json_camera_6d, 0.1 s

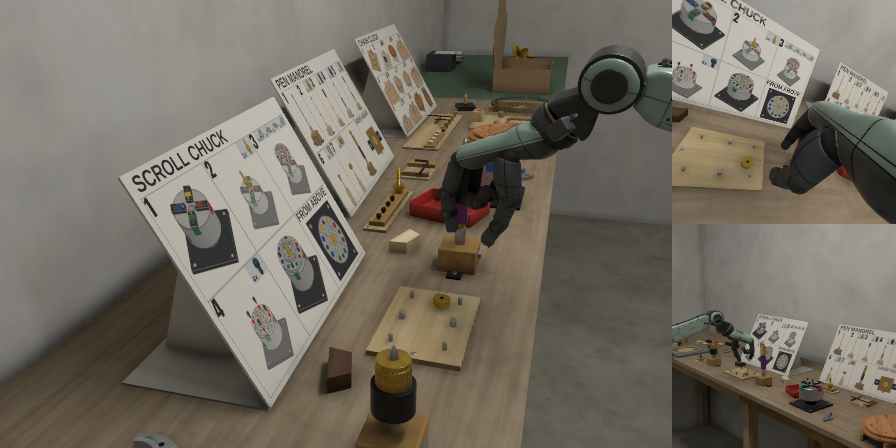R 188 5 899, -15 93 34, -76 -33 56, 21, tips 19 28 148, 20 85 150, 8 52 89, -13 49 79. Base. Camera 468, -2 -92 -38
{"arm": {"position": [0.188, 0.005, 0.899], "rotation": [-0.630, 0.171, -0.758, -0.762, -0.326, 0.559], "gripper": 0.021, "thumb": [0.019, 0.028, 0.148], "index": [0.020, 0.085, 0.150], "middle": [0.008, 0.052, 0.089], "ring": [-0.013, 0.049, 0.079]}, "base": [0.000, 0.000, 0.000]}

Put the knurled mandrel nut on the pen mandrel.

{"arm": {"position": [0.164, 0.019, 0.888], "rotation": [-0.546, 0.256, -0.798, -0.835, -0.247, 0.492], "gripper": 0.021, "thumb": [0.019, 0.028, 0.148], "index": [0.020, 0.084, 0.149], "middle": [0.008, 0.053, 0.089], "ring": [-0.013, 0.049, 0.079]}, "base": [0.000, 0.000, 0.000]}
